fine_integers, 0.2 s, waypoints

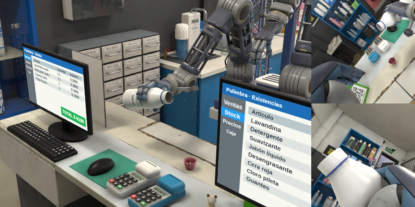R 815 -50 197, 78 30 -55, 62 -19 76, 50, tips 13 9 104, 17 72 105, 3 71 105, -10 70 102. L 526 167 334, 0 0 -100, -100 0 0, 81, tips 13 10 103, 18 -89 104, 3 -89 105, -11 -90 102. Camera 1671 894 697, -63 -68 -37, -73 68 -1
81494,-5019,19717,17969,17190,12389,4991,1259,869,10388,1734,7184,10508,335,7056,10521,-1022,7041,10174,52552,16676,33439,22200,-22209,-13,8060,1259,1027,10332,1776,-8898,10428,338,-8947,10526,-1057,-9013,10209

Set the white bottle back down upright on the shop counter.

81883,-7811,19216,21322,14628,18135,3515,1250,1677,10359,1774,6575,10550,334,7036,10518,-1026,6859,10191,52540,16637,33434,22204,-22217,-11,8060,1259,1027,10332,1776,-8898,10428,338,-8947,10526,-1057,-9013,10209
